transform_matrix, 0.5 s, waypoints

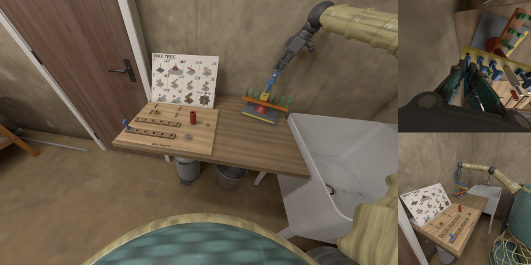R 892 -492 233, 21 27 -94, -80 60 0, 9. Base. Camera 133 -6 477, 72 -4 -69, -6 -100 0
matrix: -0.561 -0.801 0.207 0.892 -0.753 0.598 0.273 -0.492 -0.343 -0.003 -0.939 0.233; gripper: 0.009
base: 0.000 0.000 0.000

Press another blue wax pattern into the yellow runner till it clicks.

matrix: -0.564 -0.801 0.200 0.892 -0.753 0.598 0.274 -0.491 -0.339 0.004 -0.941 0.215; gripper: 0.000
